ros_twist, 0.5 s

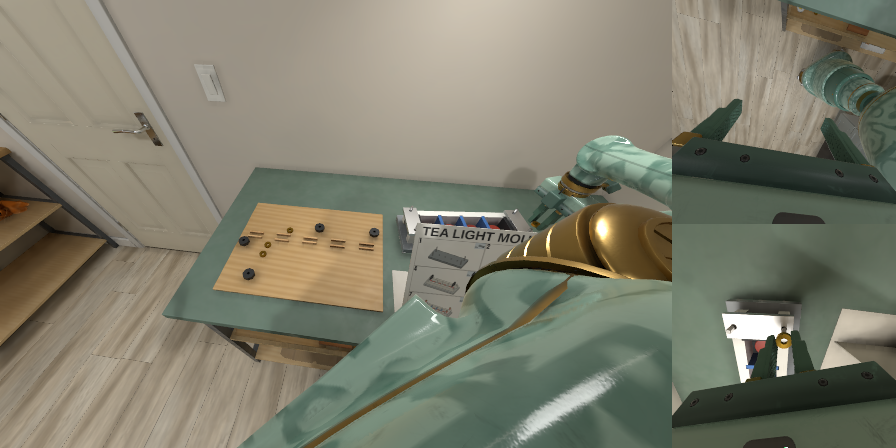R 91 -762 991, 1 0 -100, -92 40 -1, 20. L 344 290 1197, 0 0 -100, -70 -72 0, 110. Base. Head -37 49. Camera 100 -47 1466, 53 -40 -75, -60 -80 0

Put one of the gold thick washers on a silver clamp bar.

right_twist: {linear: {x: 0.003, y: 0.000, z: -0.032}, angular: {x: 0.01, y: 0.02, z: 0.00}}
right_gripper: {position: 0.000}
left_twist: {linear: {x: 0.000, y: 0.000, z: 0.000}, angular: {x: 0.00, y: 0.00, z: 0.00}}
left_gripper: {position: 0.110}
cmd_vel: {linear: {x: 0.000, y: 0.000}, angular: {z: 0.000}}
head: {pan: 0.00, tilt: 0.00}
